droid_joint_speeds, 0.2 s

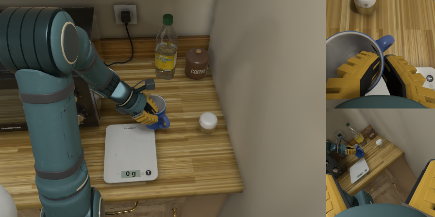R joints 13 -9 1 144 71 64 67, 353 -99 315, 29 94 -20, 86 -34 -38, 87. L joints 91 -2 12 134 63 45 38, 246 504 137, 67 -6 -74, -13 -99 -4, 3. Torso joints 145. Camera 212 -19 822, 8 62 -78, 100 -9 3

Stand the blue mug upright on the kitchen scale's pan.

[0.00, 0.00, 0.00, 0.00, 0.00, 0.00, 0.00, 0.00, 0.22, -0.13, -0.35, 0.38, -0.23, 0.39, -0.68, 1.00, 0.000]
